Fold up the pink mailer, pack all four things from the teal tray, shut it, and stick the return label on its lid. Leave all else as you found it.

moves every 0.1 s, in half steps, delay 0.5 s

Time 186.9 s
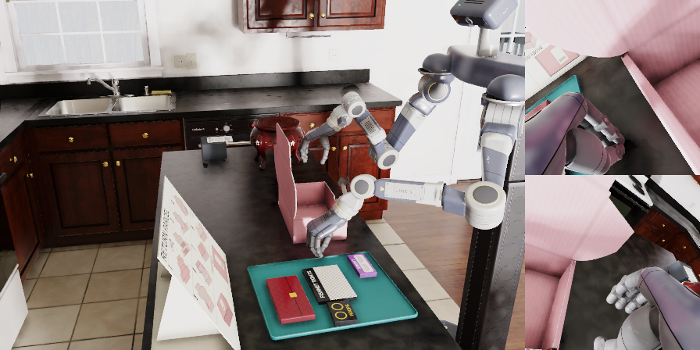C522 R545649660493600499402493520046t515516624i521577626m504577625r487578622l472580609e615656692 L541683561499599511599499517000t516461624i521450626m504450625r488449621l472447609e639630523

L515448507494502501500t501522501i502475502m500475502r498476502l498480502e497478487
L525430510490502499500t501529500i501466501m501473501r500469500l501473500e498468483
L533424507487502497500i499476499m501476499l501479499e500462482
L531436503488502498500t499512499i499486497l502487498e500466484
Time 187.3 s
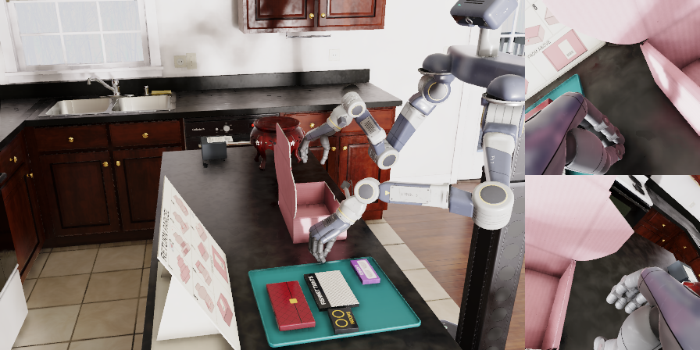C522 R545649660493600499402493520046t515516624i521577626m504577625r487578622l472580609e615656692 L542683555499599511599499517000t516461624i521450626m504450625r487449621l472447609e641629521

L523458501493502499500r500495499l501493499
L512480502
L503494503498500499500
L500498503t499499500
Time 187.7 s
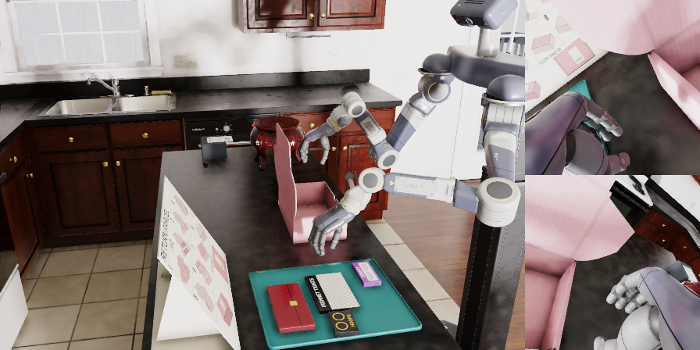C522 R545649660493600499402493520046t515516624i521577626m504577625r487578622l472580609e615656692 L546671555499600505599500515044t517484625i522424627m504425627r487423623l471423611e642622517

hold
hold
hold
R503500503
